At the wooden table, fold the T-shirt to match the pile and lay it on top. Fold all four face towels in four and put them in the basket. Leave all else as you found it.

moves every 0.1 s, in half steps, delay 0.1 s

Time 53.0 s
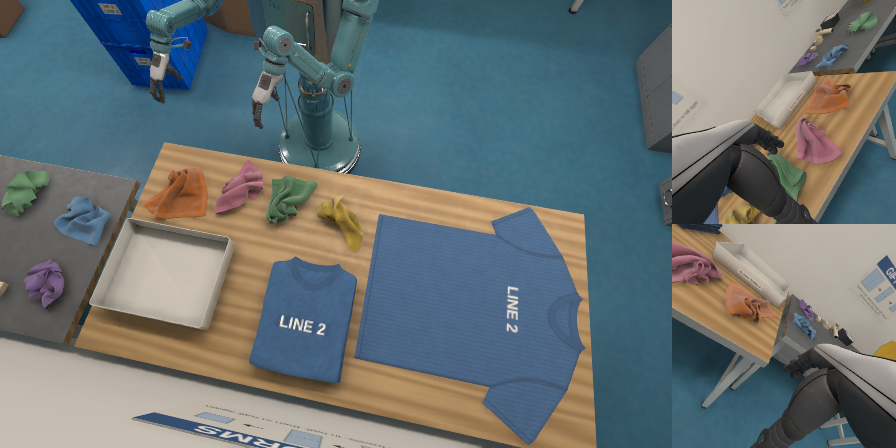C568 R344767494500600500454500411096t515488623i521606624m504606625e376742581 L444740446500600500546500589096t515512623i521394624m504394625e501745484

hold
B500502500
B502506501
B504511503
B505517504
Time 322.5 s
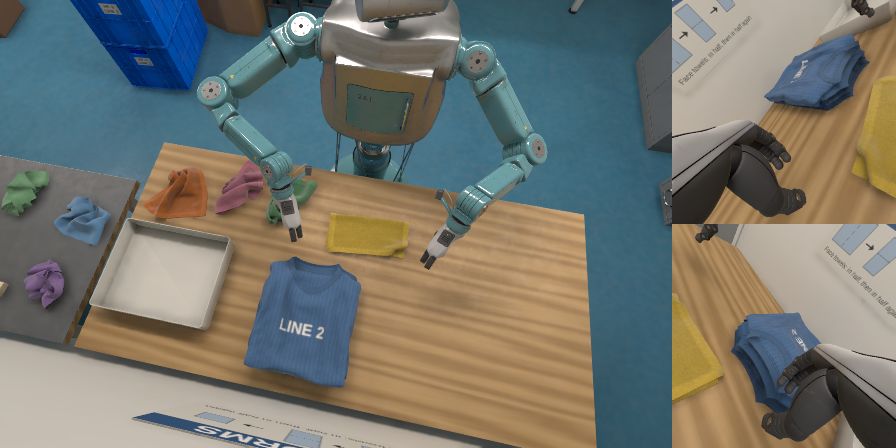C568 R469762354500600500520500402040t515519624i521574625m504574625e416708432 L572762332500600499557500582040t515481624i521426625m504426625e639729399

hold
hold
R502500502i500501500
R513500502500494500500t500499500m500501500 L503498504500498500500
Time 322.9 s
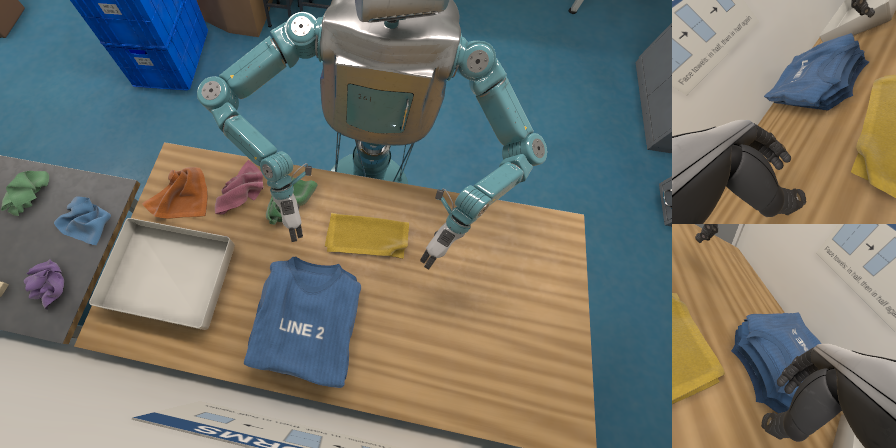C568 R469762354500600500520500402040t515519624i521574625m504574625e416708432 L572762332500600499557500582040t515481624i521426625m504426625e639729399

R525500503500486500500t500498500i500502500m500502500 L507496507498496500500
R540502504500478500500 L514494509496494503500
R552504506500472500500t500497500i500503500m500503500 L517492513496494503500
R556504505500468500500 L518492517498492502500
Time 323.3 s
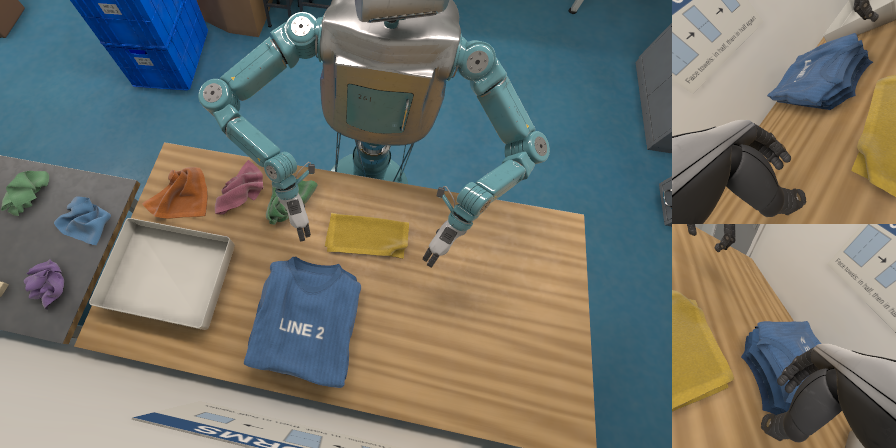C568 R475763354500600500531500405043t515518624i521576625m504576625e417709430 L574761334499600498554502584040t515481624i521426625m504426625e641728401

R556506505500468500500t500497500i500502500m500502500 L516490517498492500500
R556508505500468500500i500502500m500502500 L516490517496492501500
R556508505500468500500t500497500i500502500m500502500 L514490518496492503500
R554510504500470500500i500503500m500502500 L514490518496492503500
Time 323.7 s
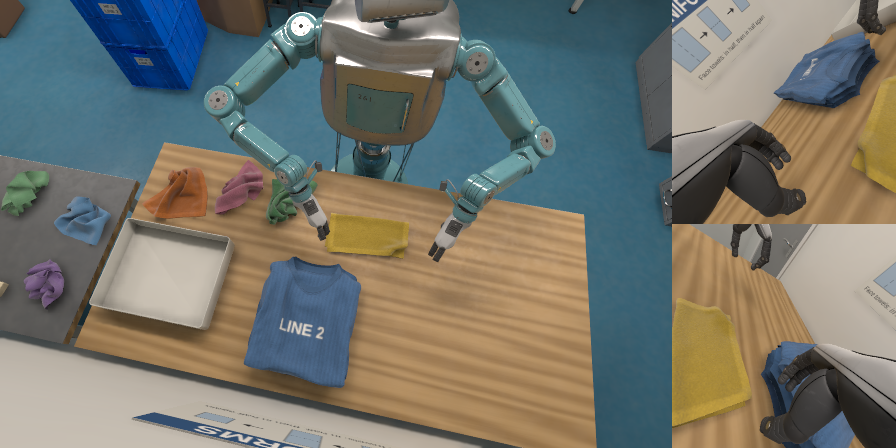C568 R488764355500600500553500415049t515515624i521579625m504579625e421710425 L577759337498600495549505587040t515481624i521426625m504426625e645727404

R554512504500470498500t500498500m500502500 L514490520498492502500
R554512504500468498500t500497500i500503500m500503500e525500473 L512490520498492502500
R552514504500468500500 L510490520496492501500
R551514502500468500500t500497500i500503500m500503500 L508488521496492501500
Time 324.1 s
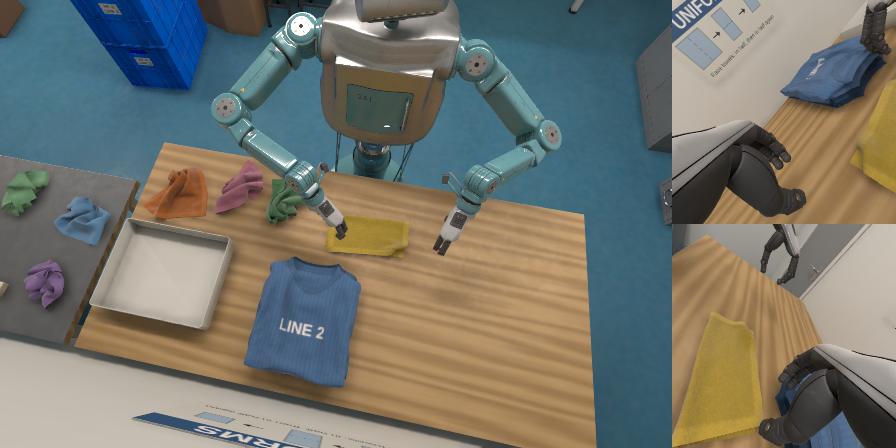C568 R499766356500600500571500429054t515512624i521582625m504582625e426711420 L580757341497600493544508590040t515481624i521426625m504426625e649726408

R554516504500468500500 L508488521496492503500
R551518502500470500500t500498500m500502500 L506490521496490503500
R551522502500470500500 L507490523496488501500
R549528502500468500500 L505488526494488501500
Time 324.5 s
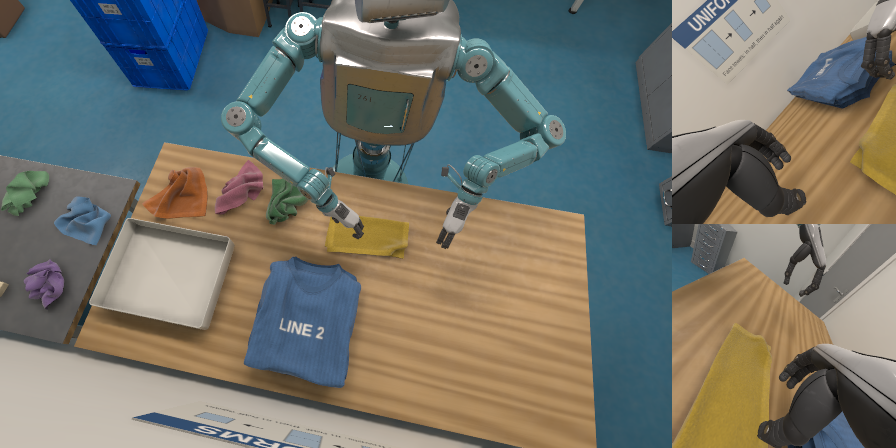C568 R510770357500600500585500448059t515510624i521584625m504584625e433713414 L581755346496599490537511592040t515481624i521426625m504426625e652725411

R549536502500468500500 L503488526495486503500
R549542500500468500500 L505488526495486503500
R547548501500470500500 L505488526494486501500
R543546500500472498500 L505490524494486501500
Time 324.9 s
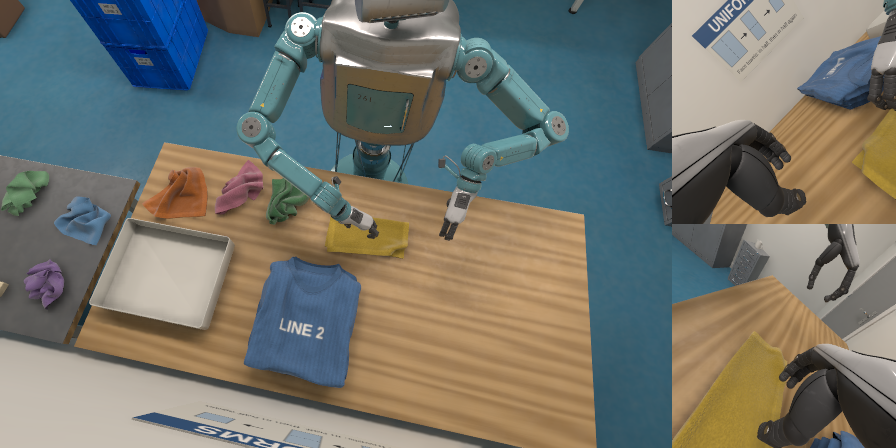C568 R521778357500600500595500469060t515509624i521584625m504584625e443717409 L582752351496599485527516595040t515481624i521426625m504426625e654724414

R537542501500476498500 L502490522494488501500
R529532500498482500500 L503492516496492501500
R520522500498488500500 L502494512498494500500
R510512500500494500500
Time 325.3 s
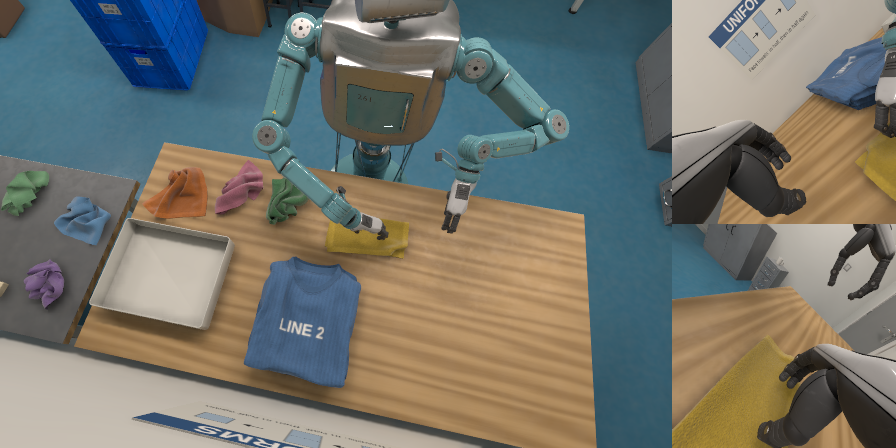C568 R528786357500600500599500485060t515509624i521584625m504584625e453723407 L583750355496598481520520596040t515481624i521426625m504426625e655724416

R502504500500498500500
hold
hold
R500506498
R500512498
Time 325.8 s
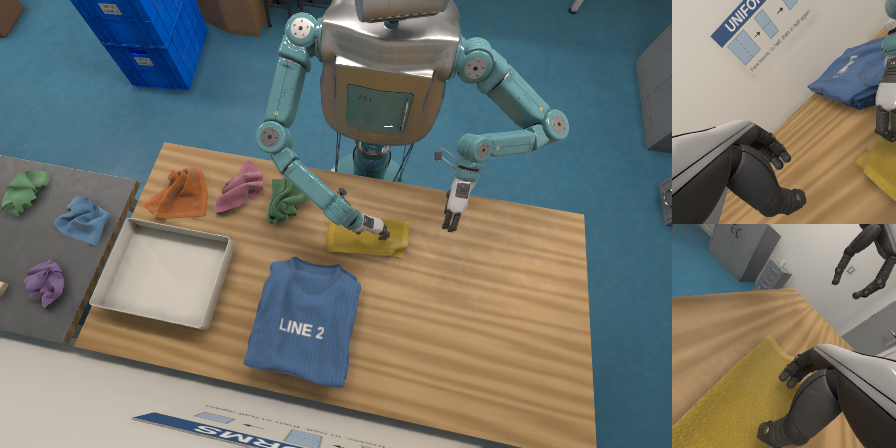C568 R529787357500600500599500487060t515509624i521584625m504584625e455724407 L583750355497598481519520596040t515481624i521426625m504426625e655724416

R500514500
R500514500
R500514500
R500514500
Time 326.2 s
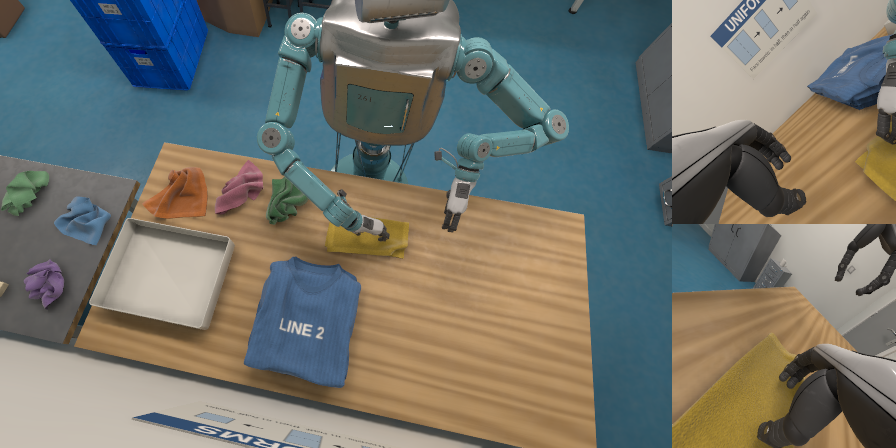C568 R529790357500600500599500486060t515509624i521584625m504584625e456725407 L583750355497598481519519596040t515481624i521426625m504426625e655724416

hold
hold
hold
R498502498
R498504498
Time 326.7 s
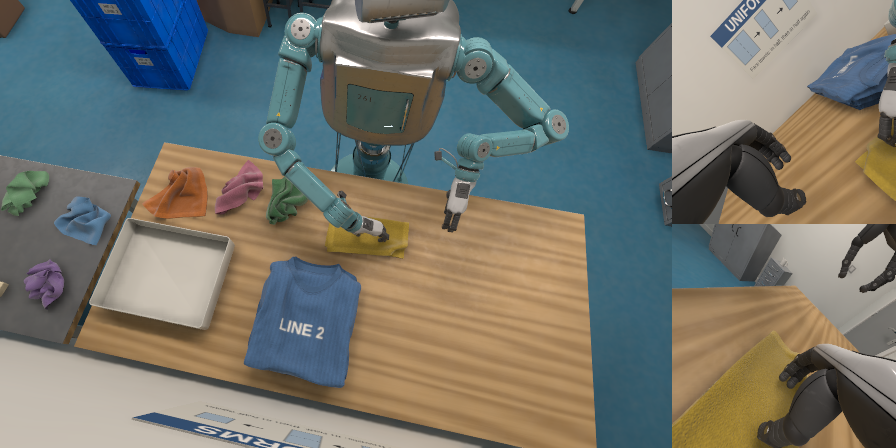C568 R529792357500600500599500486060t515509624i521584625m504584625e457726408 L583750355497598481519520596040t515481624i521426625m504426625e655724416

R500506500
R502510502
R500512502
R500512500
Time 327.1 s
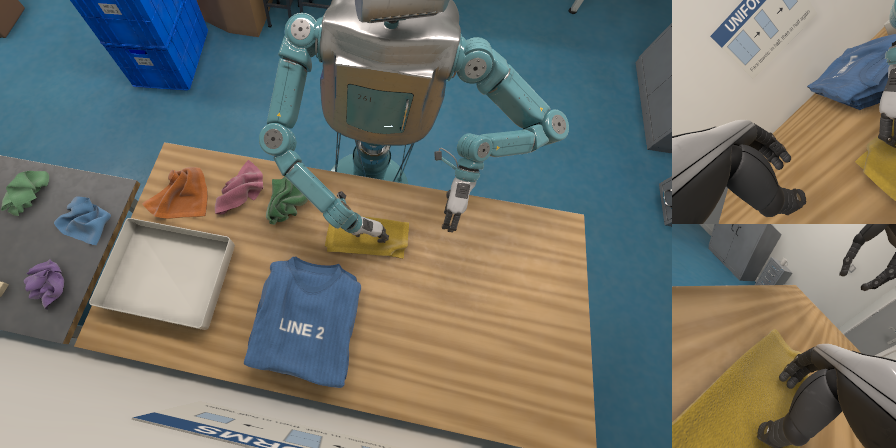C568 R528793357500600500599500486060t515509624i521584625m504584625e458727408 L583750355497598481519520596040t515481624i521426625m504426625e655724416

R500512500e505496497
R500512500500500502500e505496497
R500510500
R500512500t501500500
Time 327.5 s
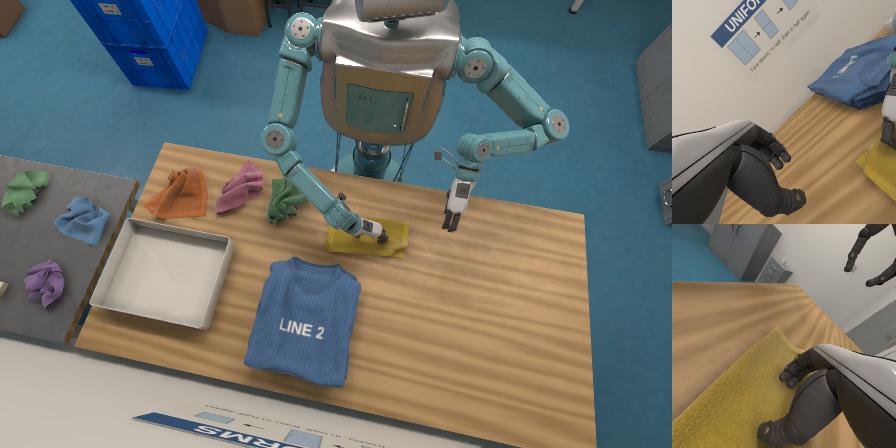C568 R528795357500600500599500486060t515509624i521584625m504584625e459727408 L583750355497598481519520596040t515481624i521426625m504426625e655724416

R500500500
R498498500
Ri500502500
R498502500500500500500
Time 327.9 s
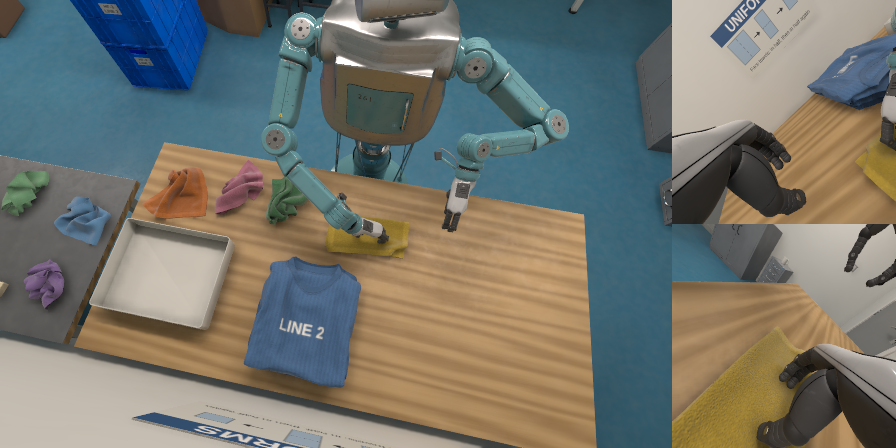C568 R529795357500600500599500487060t515509624i521584625m504584625e459727408 L583750355497598481519519596040t515481624i521426625m504426625e655724416

hold
R500502500
Ri499501501
R500504500t500500501
hold
R500504500i500501500
R500506500t500503500i500498500m500497500
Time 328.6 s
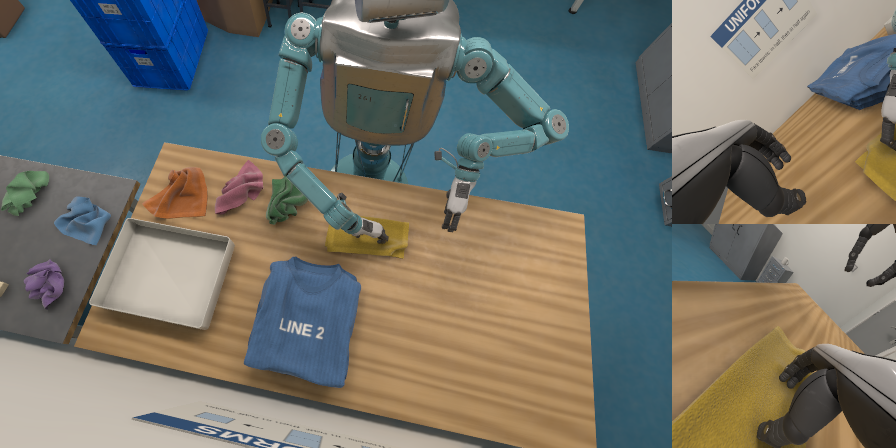C568 R528795357500600500599500487060t515510625i521584626m504584625e459727408 L583750355497598481519520596040t515481624i521426625m504426625e655724416

Rt500502499
hold
R498506500t500504500i500497500
Rt501517498i500488498m500493499
Rt502529495i500481497m500488498
Rt503535491i500476495m500485497
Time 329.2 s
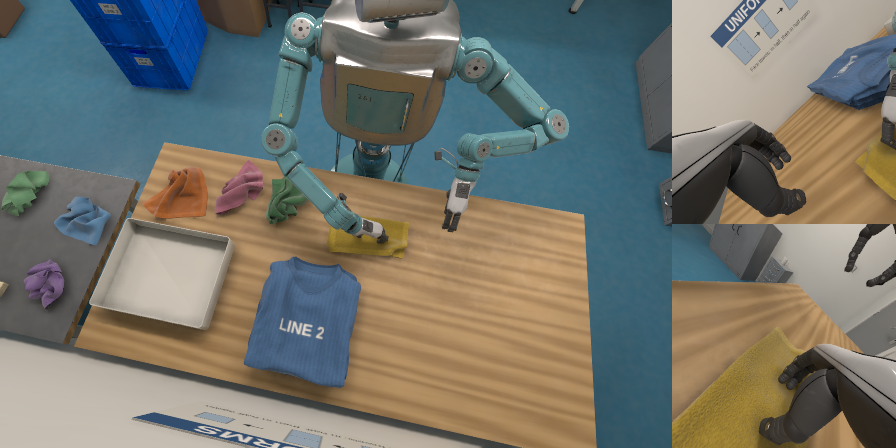C568 R529795357500600500599500487045t515518624i521577625m504579625e459727408 L583750355497598481519520596040t515481624i521426625m504426625e655724416

R498506500t502522494m500488498
Rt500506499i500492499m500492500
R500506500t499495503i500498501
Rt498494503i500499501m500497501
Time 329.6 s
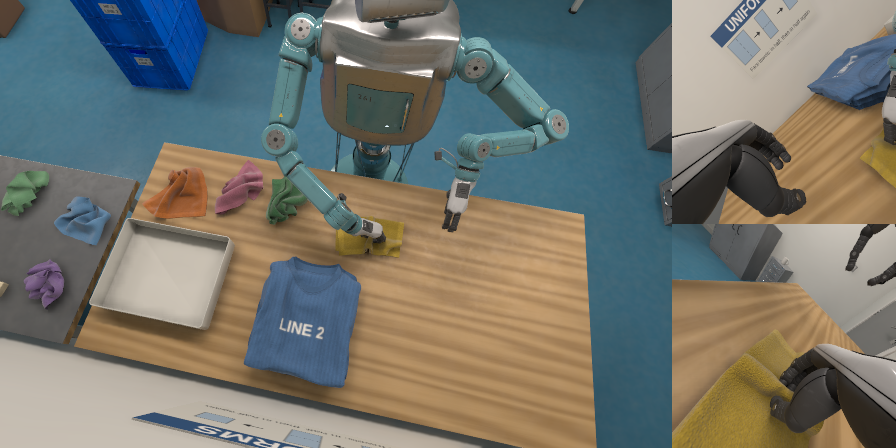C568 R529796357500600500599500487010t517539620i521563623m504566623e459727408 L583750355497598481519520596040t515481624i521426625m504426625e655724416

Rt498494503m500498501
Rt499495502i500501501m500499501
Rt499491502i500506501m500504501
R496508501t499486502i500511501m500509501
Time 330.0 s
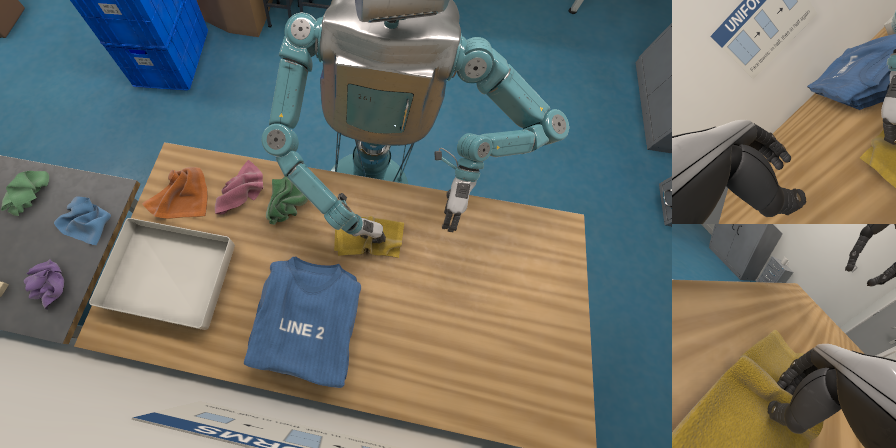C568 R529796357500600500599500487015t516534623i521562624m504565624e459727408 L583750355497598481519520596040t515481624i521426625m504426625e655724416

Rt499484502i500513501m500511501
Rt499485501i500512501m500511501
Rt499488501i500510501m500509501
Rt500490500i501508501m500507501
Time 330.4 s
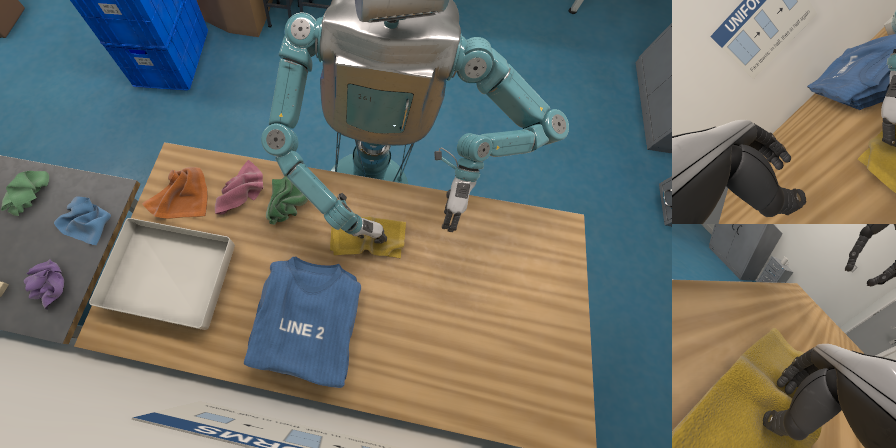C568 R529796357500600500599500487038t515521624i521574625m504574625e459727408 L583750355497598481519520596040t515481624i521426625m504426625e655724416

R498506502t500492500
Rt500501500i500502500m500502501
R498508500t501514499i500493499m500497500
Rt502529494i499483497m500492498
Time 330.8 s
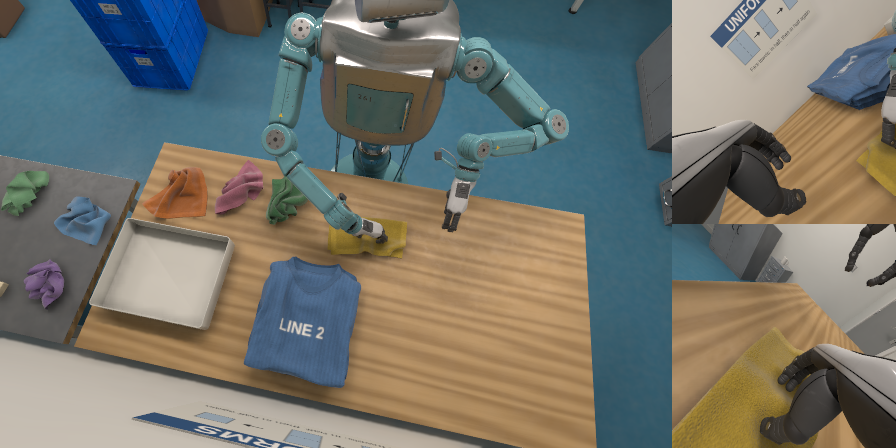C568 R529796357500600500599500486048t515515624i521578625m504578625e459727408 L583750355497598481519520596040t515481624i521426625m504426625e655724416

Rt504540487i499475494m500487497
R498506502t504537484i499475492m500486496
Rt502522491i500483495
R498506500t501511497i500488497m500494500
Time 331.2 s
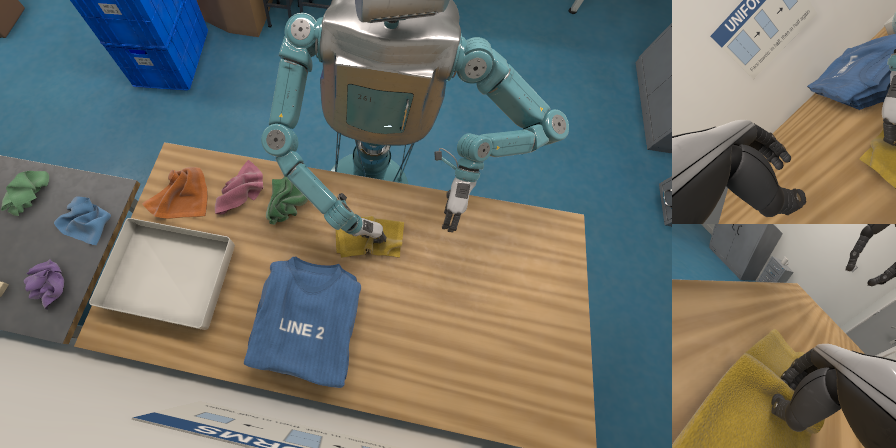C568 R529796357500600500599500487007t517543619i520563623m504567622e459727408 L583750355497598481519519596040t515481624i521426625m504426625e655724416

Rt500505499i500492499m501497501
R498506500t499499501i500495499m500498501
Rt498497502i500497500m500499501
Rt498497502
Rt498494502i500500501m500500501
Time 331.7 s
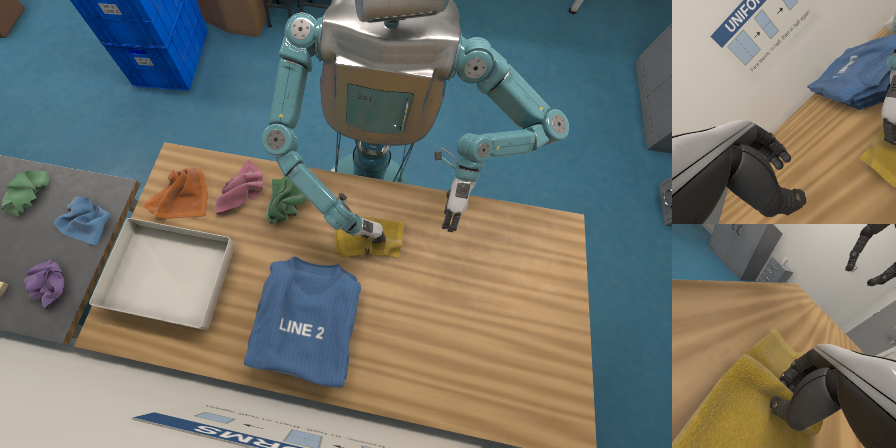C568 R529796357500600500599500487010t517539621i521563624m504566624e459727408 L583750355497598481519520596040t515481624i521426625m504426625e655724416

Rt499489502i501503501m500502501
Rt499488502i501505501
Rt499488502i501506501m500503501
Rt499490502i500506501
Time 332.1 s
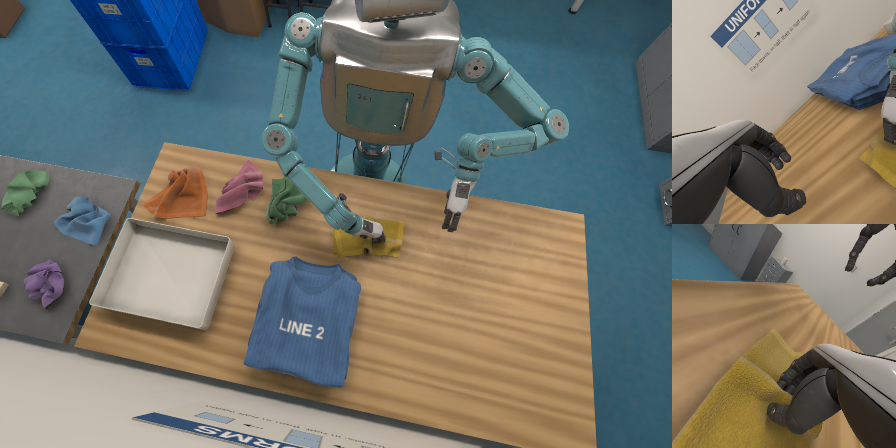C568 R529796357500600500599500487019t516531623i521564625m504566624e459727408 L583750355497598481519520596040t515481624i521426625m504426625e655724416

Rt499498501i500501501m500502501
Rt500508499i500496499m500499500
Rt501517496i500490498m500496499
R498508500t502522493i499487496m500494498
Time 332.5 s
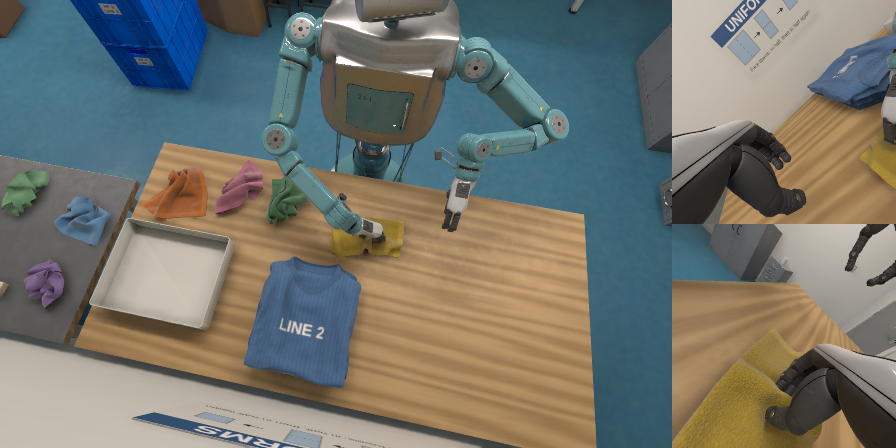C568 R529796357500600500599500486020t515530624i521564625m504566624e459727408 L583750355497598481519520596040t515481624i521426625m504426625e655724416

Rt503527489i499483494m500491497
Rt503526488i499482493m500491497
Rt504529485i499479491m501490497
Rt504531483i499478490m501490496
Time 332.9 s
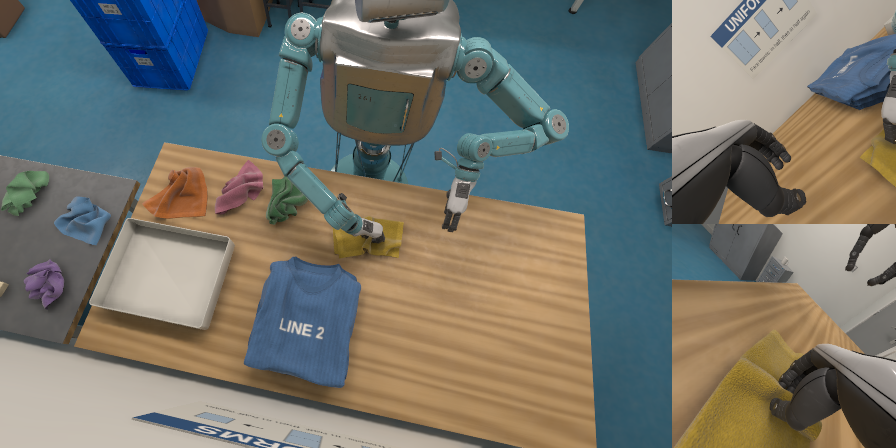C568 R529796357500600500599500487007t516539622i520560624m504561623e459727408 L583750355497598481519520596040t515481624i521426625m504426625e655724416

Rt505532483i500477490m501489496
Ri500477490
Rt503533482m500489496
Ri497476489m500488495
Rt503534481
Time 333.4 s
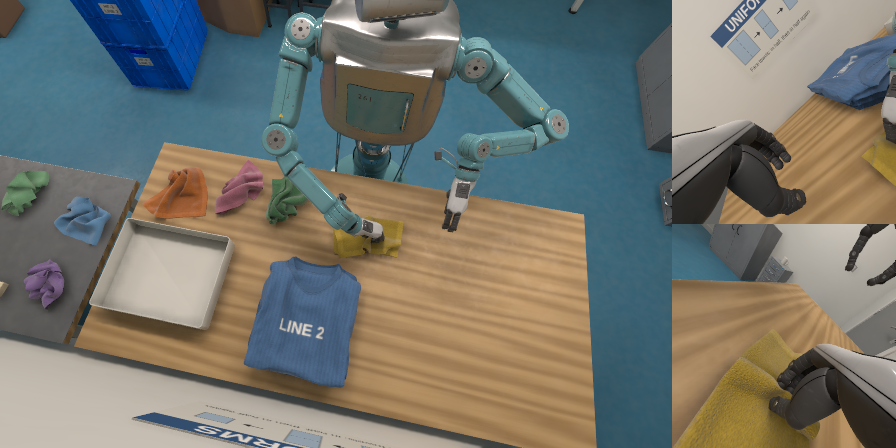C568 R529796357500600500599500486005t517539622i523559624m505560624e459727408 L583750355497598481519520596040t515481624i521426625m504426625e655724416

hold
R496508501i499475488
hold
hold
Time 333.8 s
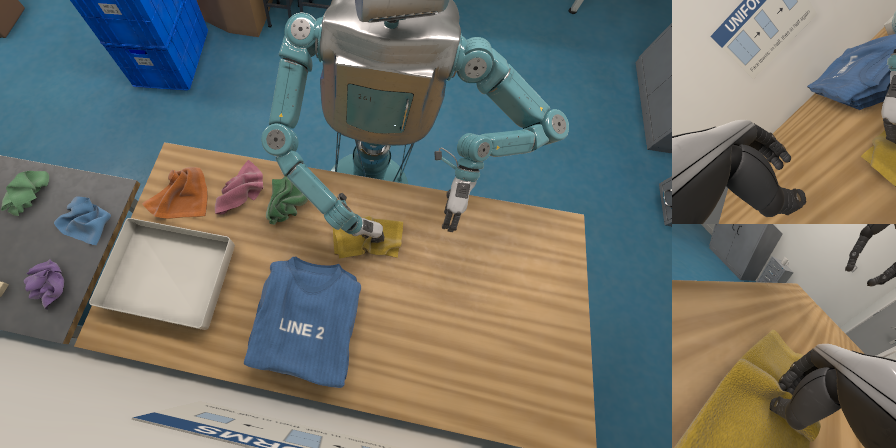C568 R529796357500600500599500487005t516539622i521558624m504559624e459727408 L583750355497598481519520596040t515481624i521426625m504426625e655724416

Rt504535481m500488495
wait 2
Ri497475488
R500500500500500500500m501487495
R498496500
R498490502500498502500t504536480i498474487
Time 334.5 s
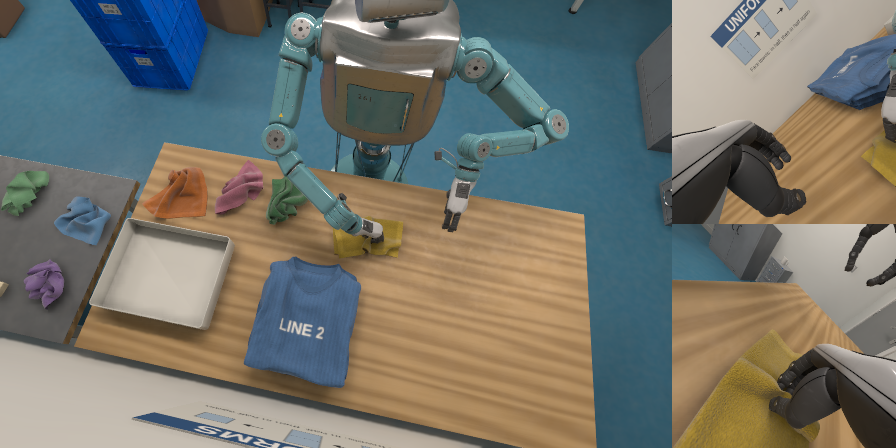C568 R529796357500600500599500486005t517539623i522558625m504559624e459727408 L583750355497598481519520596040t515481624i521426625m504426625e655724416

R498478502m501487494
R500466500
R500460498
R500460500
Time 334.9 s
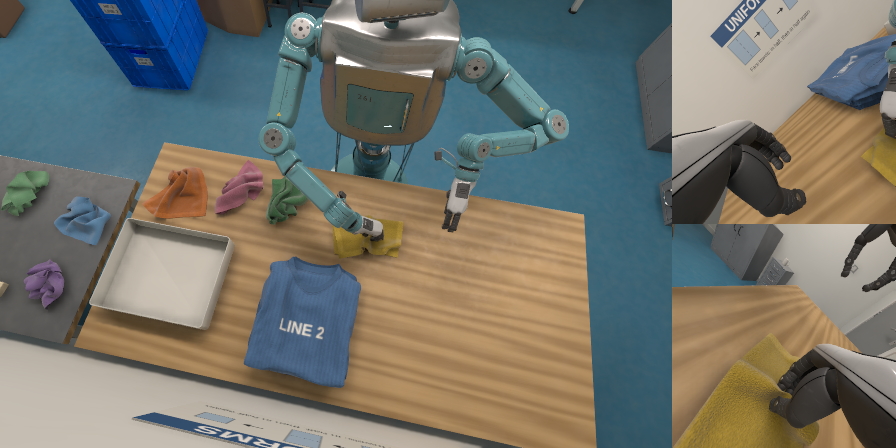C568 R528791357499600500599501487004t516539623i520558625m504558625e457725407 L583750355497598481519520596040t515481624i521426625m504426625e655724416

R500458500
R500456500t505537479
R498454500502500500500
R498450500
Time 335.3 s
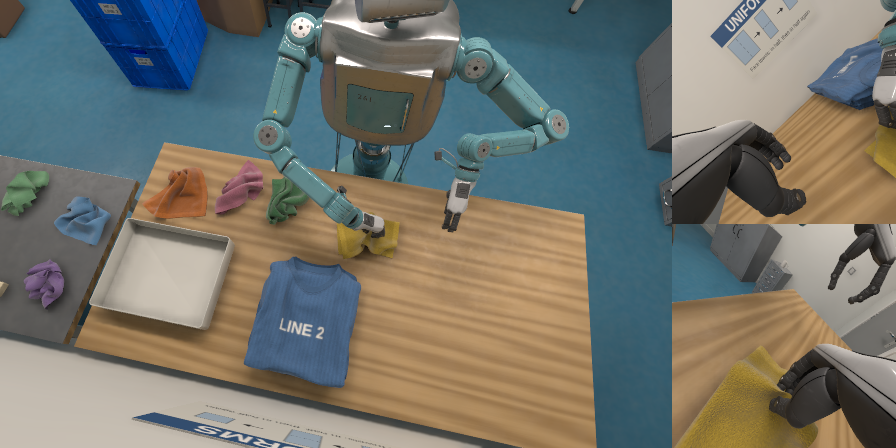C568 R528782357499600500599501487004t516539623i520558625m504558625e454721406 L583750355497598481519520596040t515481624i521426625m504426625e655724416

R498444500e486466491
R498442500i500473487
R496442501
R496444501500502500500
